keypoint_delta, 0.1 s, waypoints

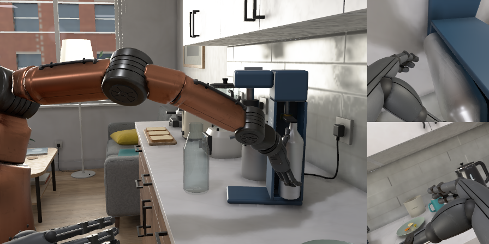R -135 220 460, 52 9 85, 82 -32 -47, 81, tips 13 -10 103, 18 89 104, 3 90 105, -11 90 102. L 292 260 980, 73 0 68, -10 -99 10, 81, tips 13 31 89, 18 -110 90, 3 -111 91, -10 -111 88. Camera 417, 0 17 99, 100 1 0

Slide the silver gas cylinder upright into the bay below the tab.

R500500500 L509499511503505499489506506t500500500i500500500m500500500r500500500
